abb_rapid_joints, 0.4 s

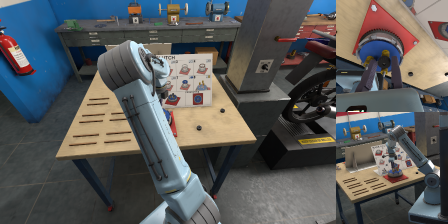R joints -4 35 -47 100 11 67 93, 503 -236 107, 0 0 -100, 26 -97 0, 34. Torso joints 457. Head -40 42. Camera 4 131 611, 57 -48 -67, -64 -76 0
MoveAbsJ [-3.9,35.2,-46.7,100.5,11.4,67.3,92.7], vmax, fine, tool0;
g_MoveTo 34.2;
Set_torso [456.6];
Set_head [-40.1,42.0];

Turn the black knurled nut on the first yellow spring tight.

MoveAbsJ [5.1,31.4,-30.5,99.3,1.7,63.5,49.9], vmax, fine, tool0;
Set_head [-40.0,42.0];
